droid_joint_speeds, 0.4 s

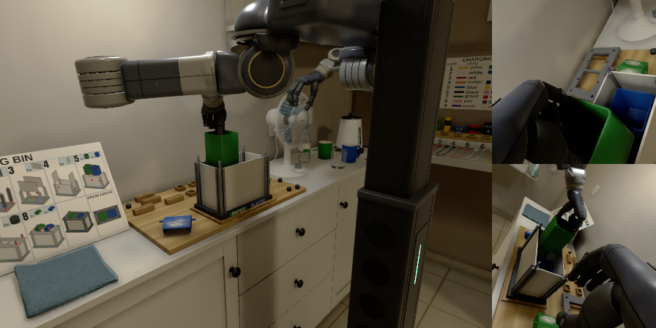R joints 96 77 -68 106 131 -87 -57, 340 -286 355, 10 29 -95, 30 90 31, 42, tips 15 18 124, 21 75 125, 4 75 125, -12 76 122, -28 78 110. L joints 45 87 -87 121 64 -61 43, 420 45 271, 2 -7 -100, -78 62 -6, 39, tips 12 -10 125, 20 -84 127, 6 -44 74, -10 -40 66, -21 -39 59. Torso joints 666. Base. Camera -317 658 449, 69 -67 -27, -70 -71 -2

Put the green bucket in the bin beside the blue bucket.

[0.01, -0.02, -0.02, 0.01, -0.02, 0.00, -0.01, 0.56, 0.000, 0.000, 0.000, 0.000, 0.000, 0.000, 0.000, 0.000, 0.000, 0.000, 0.000, 0.000, 0.000, 0.000, 0.000, 0.05, -0.49, -0.58, -0.11, -0.74, 0.27, 0.05, 0.33, 0.000, 0.000, 0.000, 0.000, 0.000, 0.000, 0.000, 0.000, 0.000, 0.000, 0.000, 0.000, 0.000, 0.000, 0.000, 0.008, 0.000, 0.000, 0.000]
